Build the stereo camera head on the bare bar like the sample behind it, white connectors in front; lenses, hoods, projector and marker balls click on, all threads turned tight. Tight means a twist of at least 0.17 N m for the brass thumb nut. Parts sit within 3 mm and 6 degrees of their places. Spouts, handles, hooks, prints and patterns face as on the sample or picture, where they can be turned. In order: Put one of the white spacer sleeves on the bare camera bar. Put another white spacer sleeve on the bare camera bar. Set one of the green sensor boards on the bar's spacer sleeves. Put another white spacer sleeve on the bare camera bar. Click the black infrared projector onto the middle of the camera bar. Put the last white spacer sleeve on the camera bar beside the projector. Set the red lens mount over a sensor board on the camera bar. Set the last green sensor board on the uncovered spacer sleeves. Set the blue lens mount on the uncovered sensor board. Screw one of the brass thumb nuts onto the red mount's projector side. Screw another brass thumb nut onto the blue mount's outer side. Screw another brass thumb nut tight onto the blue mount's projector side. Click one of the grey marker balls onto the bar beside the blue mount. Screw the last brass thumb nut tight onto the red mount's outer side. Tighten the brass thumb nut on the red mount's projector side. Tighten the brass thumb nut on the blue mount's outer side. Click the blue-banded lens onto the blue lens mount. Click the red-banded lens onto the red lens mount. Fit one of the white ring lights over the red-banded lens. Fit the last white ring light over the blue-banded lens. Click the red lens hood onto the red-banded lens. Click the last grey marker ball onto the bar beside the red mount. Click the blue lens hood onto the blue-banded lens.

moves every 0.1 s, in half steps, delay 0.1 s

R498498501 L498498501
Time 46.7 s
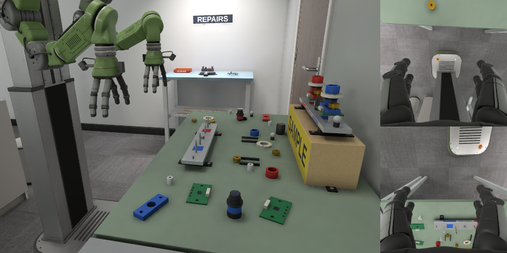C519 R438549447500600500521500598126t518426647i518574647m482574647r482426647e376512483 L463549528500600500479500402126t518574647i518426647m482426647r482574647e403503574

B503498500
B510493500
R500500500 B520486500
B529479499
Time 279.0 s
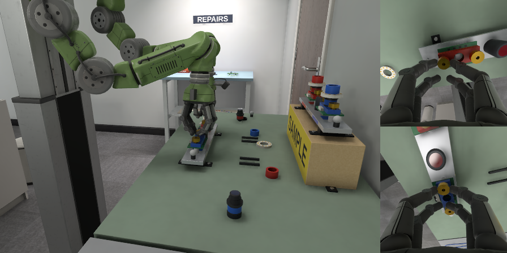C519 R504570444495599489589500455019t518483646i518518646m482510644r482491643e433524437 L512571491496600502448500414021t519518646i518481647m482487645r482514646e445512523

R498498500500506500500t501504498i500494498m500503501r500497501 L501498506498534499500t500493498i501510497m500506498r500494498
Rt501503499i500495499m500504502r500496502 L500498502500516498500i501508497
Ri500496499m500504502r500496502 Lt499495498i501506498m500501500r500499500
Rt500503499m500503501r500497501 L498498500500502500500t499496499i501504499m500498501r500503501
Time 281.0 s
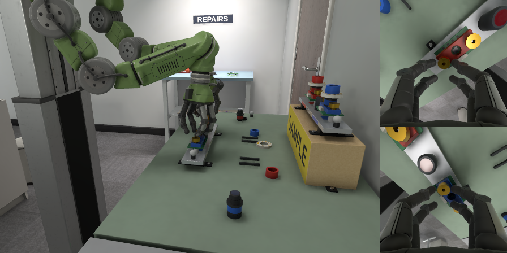C519 R503570445491599491571500429029t518477647i518523646m482522646r482478646e434524437 L513570492498600502427500432028t519522647i518478647m482479646r482521646e444511524

R500498498500492500500 L489496486503396505500
R501496498500468500500 L492496483503390505500r500501500
R505496497500442500500 L494496483501388506500
R507496496500418500500 L498496484499388506500
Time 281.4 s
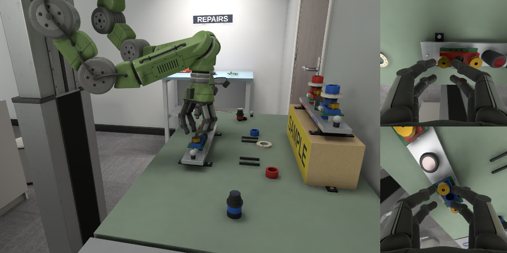C519 R504569444493599490585500447029t518477647i518523646m482522646r482478647e434524437 L511569489493600500498500400028t519522647i518478647m482478646r482522646e446513522

R509496496500404500500 L503498485497388507500
R512496497500400500500 L505498487497388505500
R510498500500400500500 L507498488497388505500
R511498504500398500500 L510498489497388503500
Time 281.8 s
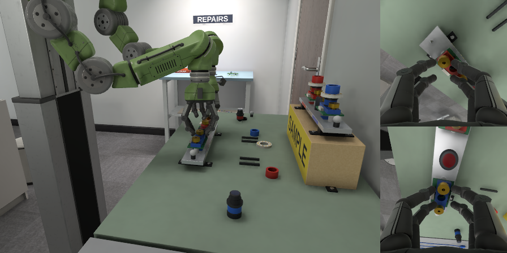C519 R507569444502599488599500516029t518477647i518523646m482522646r482478647e432524437 L513569486492599492572500431028t519522647i518478647m482478646r482522646e448516522

R510500506500398500500 L513500493498388500500
R508500506502400500500 L513502495500388500500
R508500506501404498500t500505500i500496500m500497501r500504500 L514502497500394500500t500496500i500504500m500503500r500497500
R506502507500416498500t500510500i500491500m500492501r500510500 L510502500502412500500t500490500i500510500m500509500r500491500
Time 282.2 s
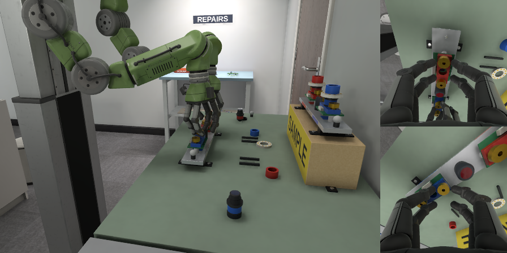C519 R509569445509599492568500573029t518477647i518523646m482522646r482478647e430524436 L515570484499599488600500495028t519522647i518478647m482478646r482522646e447519523

R504504507500436500500t500503499i500497499m500497499r500504499 L507502503502434500500t500495498i500508497m500507498r500493498
R501502506500466500500t500511495i500483493m500484493r500517493 L502502501500464500500t500485493i500522490m500522491r500478491
R499500502t500523488i500467483m500469483r500531483 Lt500473485i500537478m500534479r500466479
Rt500532481i500456471m500460473r500540472 Lt500467481i500543472m500536475r500464475
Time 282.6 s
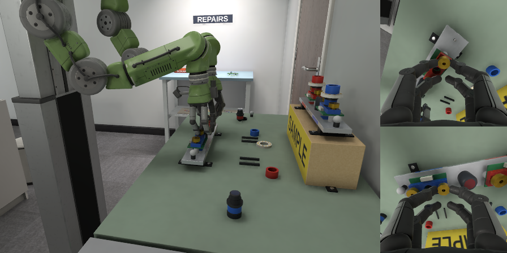C519 R510570446511599496536500593018t518483646i518517645m482510643r482492643e429524436 L517570484504599489594500534018t518517646i518483646m482494642r482507642e446521523

Ri500458472m500470479r500530478 Lt500469482m500529480r500471480
Rt500533481i500457472m500469479r500530478 Lt500468482i500544472m500530480r500470480
hold
Rt500532482 Lt501468482
R498496500500504500500 L496498499500504500500
R496496499500518500500 L496498499500518500500
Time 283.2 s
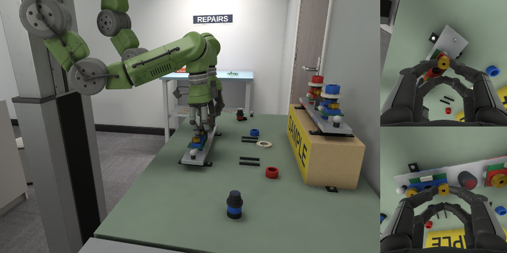C519 R510570446512599496537500593016t518484645i518516645m482505641r482496641e429524436 L517570484504599489594500534016t518516645i518484645m482495641r482505641e446521523

R495496497500532500500 L494498499500530500500
R495498497500538500500 L492496500500536500500
R495496497500534500500 L492496500500534500500
hold
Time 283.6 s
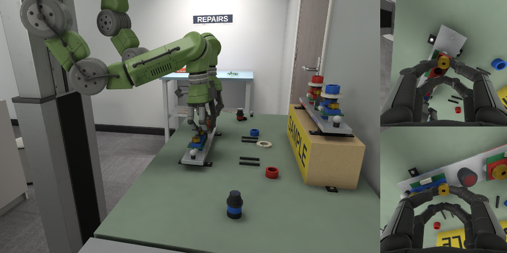C519 R510570445511599493553500584016t517484645i518516645m482505641r482496641e429524436 L517570484501599489599500516016t520516645i518484646m482495641r482505641e446520523

R498498500500506500500 L496498501500506500500
hold
R498496500
R498496500500508500500 L496498501500506500500
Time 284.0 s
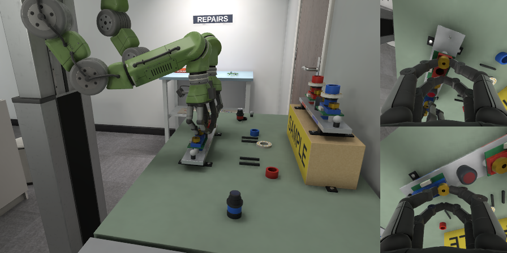C519 R510570445510599493560500580016t517484645i518516645m482505641r482496641e429524436 L516570484500599488600500507016t520516645i518484646m482495641r482505641e446520523

R495496497500526500500 L494498501500526500500
R493496496500542500500 L490498500500542498500
R493498496500548500500 L490498502500546498500
R493498497500540500500 L492498502500540500500
